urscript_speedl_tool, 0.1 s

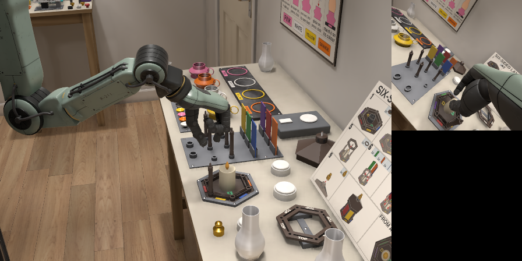R 17 572 1022, 8 100 2, 92 -8 38, 6, tips 19 38 149, 21 75 151, 8 52 87, -13 48 79. Base. Camera 1556, -2 47 88, 100 3 0

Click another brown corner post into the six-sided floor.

speedl(in_tool([0.209, 0.100, 0.006, 0.02, 0.04, -0.29]), a=5)
rq_move(237)
set_thumb([0.001, -0.012, -0.001])
set_index([0.000, 0.010, -0.004])
set_middle([0.000, 0.000, 0.000])
set_ring([0.000, 0.000, 0.000])
set_base([0.000, 0.000, 0.00])
